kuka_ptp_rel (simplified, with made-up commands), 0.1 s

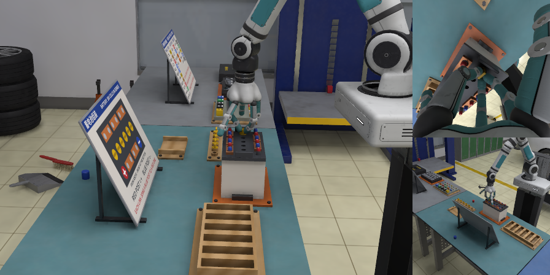R joints 31 24 127 0 29 171, 411 -211 159, 0 0 -100, -93 37 0, 9, tips 0 -9 147, 110 -36 131, 6 11 145, -9 14 146, -112 -37 129. Torso joints 774. Base. Camera 587 1311 684, -4 -94 -34, -100 4 1

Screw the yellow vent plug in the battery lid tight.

PTP_REL {A1 -0.03, A2 -0.56, A3 -0.02, A4 -0.10, A5 0.65, A6 -1.35}
GRIP(19.1)
SET_thumb({thumb_x 0.0, thumb_y -5.3, thumb_z -0.2})
SET_middle({middle_x 1.4, middle_y 2.2, middle_z -0.2})
SET_ring({ring_x -2.2, ring_y 1.4, ring_z -0.2})
